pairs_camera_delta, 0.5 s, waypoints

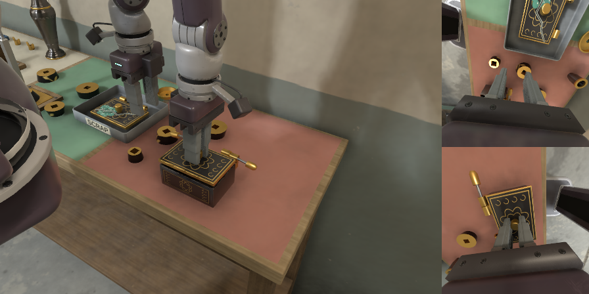R -44 10 607, -7 80 59, -52 48 -71, 17. L -158 -90 690, -2 77 64, 52 -54 67, 36. Base. Camera 1272, 2 -77 -63

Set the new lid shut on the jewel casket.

R: position x=+1 y=+1 z=+4 rotation rx=+1.0 ry=+0.5 rz=-1.3 grip=-17 | L: position x=+0 y=+0 z=+0
